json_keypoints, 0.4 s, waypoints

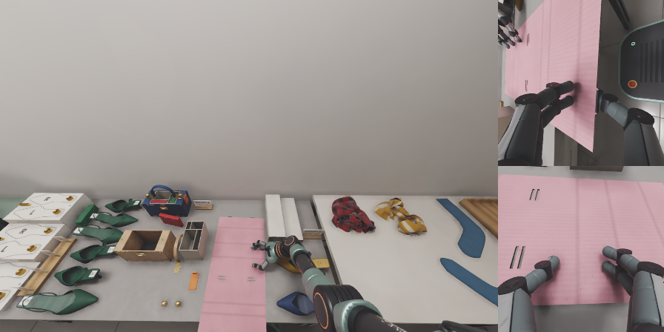R 432 -29 22, 8 70 -71, 100 -2 10, 60, tips 0 -39 146, 12 38 147, -12 38 147. L 116 137 10, 61 -37 -70, -75 3 -66, 26, tips 0 25 145, 12 -17 146, -12 -17 146. Base. Head 0 43. Camera 129 0 925, 73 0 -68, 0 -100 0
{"right": {"points": [422.1, -112.6, 107.6, 392.6, -27.9, 18.5, 472.0, -29.7, 26.1], "thumb": [0.0, -39.2, 145.8], "index": [11.5, 37.5, 146.5], "middle": [-11.5, 37.8, 146.5]}, "left": {"points": [42.9, 181.5, 94.4, 98.7, 137.3, -4.9, 132.9, 136.0, 25.4], "thumb": [0.0, 25.4, 145.4], "index": [11.5, -17.4, 146.3], "middle": [-11.5, -17.4, 146.3]}, "base": [0.0, 0.0, 0.000], "head": [0.002, 0.752]}

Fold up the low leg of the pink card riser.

{"right": {"points": [416.1, -113.2, 97.6, 387.5, -29.7, 6.9, 467.3, -32.0, 15.2], "thumb": [0.0, -38.6, 146.7], "index": [11.5, 37.8, 146.5], "middle": [-11.5, 38.5, 146.6]}, "left": {"points": [43.9, 181.7, 97.1, 100.3, 137.4, -1.3, 131.7, 136.2, 26.1], "thumb": [0.0, 25.3, 145.4], "index": [11.5, -10.1, 146.3], "middle": [-11.5, -15.8, 146.5]}, "head": [-0.001, 0.753]}
